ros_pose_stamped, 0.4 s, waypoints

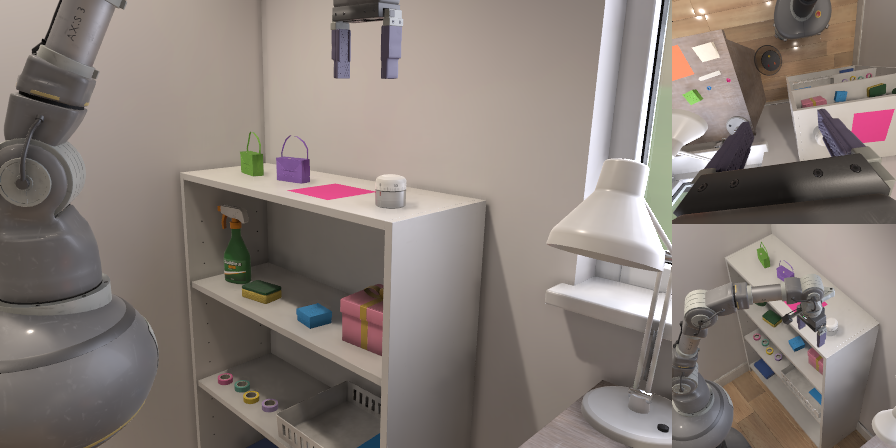R 448 -236 1310, 1 1 -100, -2 100 1, 90. Camera -189 -866 1288, 66 72 -24, 74 -68 0
pose: {position: {x: 0.4479, y: -0.2364, z: 1.3104}, orientation: {x: -0.012, y: 1.000, z: 0.006, w: 0.005}}
gripper: {position: 0.0900}

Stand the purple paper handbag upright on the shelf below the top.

pose: {position: {x: 0.5080, y: -0.1391, z: 1.2703}, orientation: {x: -0.181, y: 0.978, z: 0.074, w: 0.076}}
gripper: {position: 0.0860}
